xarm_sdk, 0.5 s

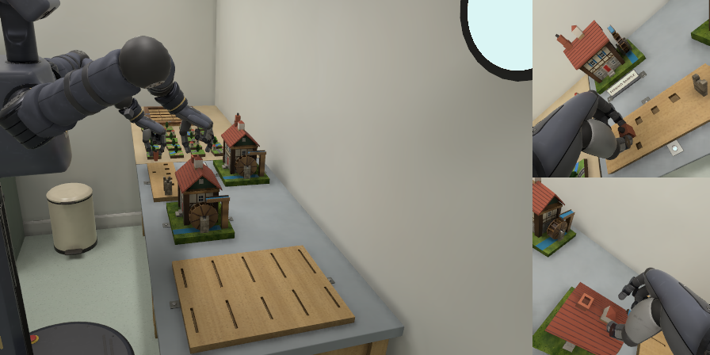R 470 -121 1084, 1 3 -100, 100 -9 1, 25, tips 15 19 124, 15 74 126, 6 44 65, -10 42 58, -22 41 53. L 408 238 951, 0 0 -100, -100 9 0, 5, tips 16 -33 125, 16 -62 126, 7 -44 66, -10 -42 59, -22 -41 53. Base. Camera 163 -1264 1499, 39 84 -39, 92 -39 6
right.set_servo_cartesian([469.6, -121.3, 1084.1, 179.4, -1.7, 84.7])
right.set_gripper_position(224)
right.move_thumb(15.1, 18.8, 124.1)
right.move_index(15.2, 73.9, 125.7)
right.move_middle(6.3, 44.4, 65.2)
right.move_ring(-10.0, 41.7, 58.0)
right.move_little(-21.9, 40.6, 52.9)
left.set_servo_cartesian([407.7, 238.5, 950.8, -179.7, 0.1, -95.0])
left.set_gripper_position(45)
left.move_thumb(15.6, -32.8, 124.7)
left.move_index(15.7, -61.9, 125.8)
left.move_middle(6.7, -43.8, 65.8)
left.move_ring(-9.8, -42.2, 58.9)
left.move_little(-21.6, -41.0, 53.4)
base.move(0.0, 0.0, 0.0)

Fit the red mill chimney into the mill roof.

right.set_servo_cartesian([442.5, -212.5, 1092.7, 179.6, -1.3, 85.1])
right.set_gripper_position(348)
right.move_thumb(15.1, 8.9, 124.0)
right.move_index(15.3, 84.0, 125.6)
right.move_middle(6.3, 43.7, 73.8)
right.move_ring(-10.0, 41.3, 62.9)
right.move_little(-20.7, 39.1, 58.9)
left.set_servo_cartesian([448.7, 119.4, 1048.6, -179.9, 0.2, -95.0])
left.set_gripper_position(0)
left.move_thumb(16.2, -38.0, 123.4)
left.move_index(16.4, -56.7, 124.4)
left.move_middle(6.6, -44.1, 66.8)
left.move_ring(-9.8, -41.0, 60.2)
left.move_little(-21.6, -40.0, 54.4)
base.move(0.1, 0.0, 0.0)
